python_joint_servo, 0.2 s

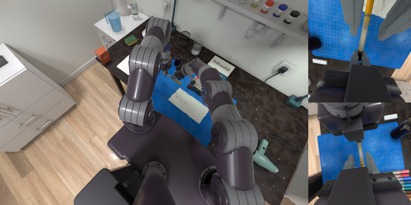R joints -41 72 21 36 39 38 -80, 467 282 139, -2 51 -86, 100 4 0, 37. L joints 26 56 27 69 14 32 -127, 467 358 96, 0 -14 -99, -100 -2 0, 13. Torso joints 804. Camera -13 42 895, 29 26 -92, 66 -75 0
right.servo_j([-0.718, 1.257, 0.361, 0.621, 0.687, 0.664, -1.391])
right.gripper.move(0.037)
left.servo_j([0.457, 0.974, 0.471, 1.209, 0.242, 0.557, -2.215])
left.gripper.move(0.013)
torso.move(0.804)

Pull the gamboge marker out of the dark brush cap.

right.servo_j([-0.719, 1.300, 0.349, 0.598, 0.678, 0.650, -1.381])
right.gripper.move(0.029)
left.gripper.move(0.000)
